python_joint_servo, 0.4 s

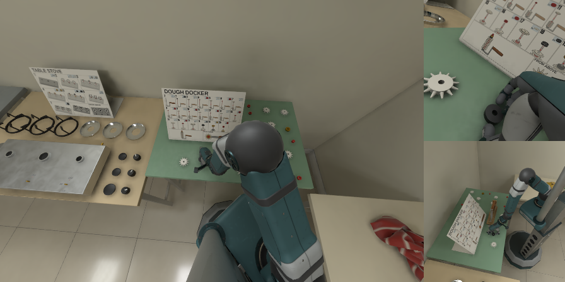R joints -80 43 128 -32 28, 118 479 -4, -26 16 -95, 53 85 0, 25, tips 16 19 106, 17 74 107, 6 44 74. Torso joints 691. Base. Head 50 62. Camera -18 222 763, 30 36 -88, 76 -65 0
arm.servo_j([-1.390, 0.755, 2.242, -0.560, 0.486])
arm.gripper.move(0.025)
arm.move_thumb(0.016, 0.019, 0.106)
arm.move_index(0.017, 0.074, 0.107)
arm.move_middle(0.006, 0.044, 0.074)
torso.move(0.691)
base.move(0.000, 0.000, 0.000)
head.move(0.865, 1.084)

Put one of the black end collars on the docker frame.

arm.servo_j([-1.391, 0.756, 2.241, -0.561, 0.487])
arm.gripper.move(0.019)
arm.move_thumb(0.017, 0.024, 0.107)
arm.move_index(0.017, 0.070, 0.108)
